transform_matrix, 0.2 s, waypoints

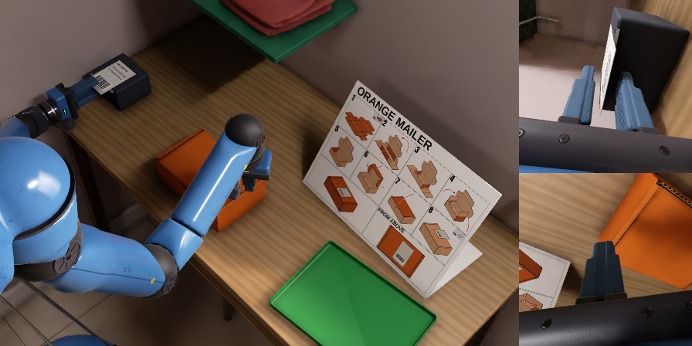R 579 -69 164, 16 13 -98, -64 77 0, 0. L 538 509 76, 100 1 0, 0 0 -100, 26. Base. Camera -46 -781 1381, 42 46 -78, 74 -68 0
right matrix: -0.750 -0.642 0.161 0.579 -0.628 0.767 0.130 -0.069 -0.207 -0.004 -0.978 0.164; gripper: 0.000
left matrix: 0.012 0.002 1.000 0.538 -1.000 -0.001 0.012 0.509 0.001 -1.000 0.002 0.076; gripper: 0.026
base: 0.000 0.000 0.000

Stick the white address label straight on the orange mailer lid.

left matrix: 0.012 0.001 1.000 0.538 -1.000 -0.001 0.012 0.509 0.001 -1.000 0.001 0.076; gripper: 0.000
